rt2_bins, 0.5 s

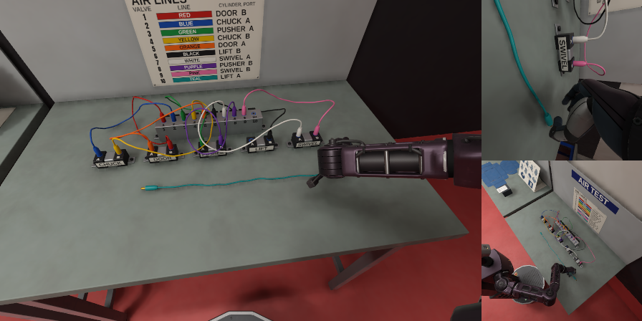R 540 -297 34, 8 -69 -72, 99 12 0, 15, tips 14 20 90, 14 59 91, 6 37 62, -8 34 56, -18 33 50. Base. Head 0 50. Camera 128 -3 529, 64 0 -77, 0 -100 0

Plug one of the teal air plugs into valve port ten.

0 130 117 119 128 128 128 207 128 128 128 128 128 128 128 128 128 128 128 128 128 128 128 128 128 128 128 128
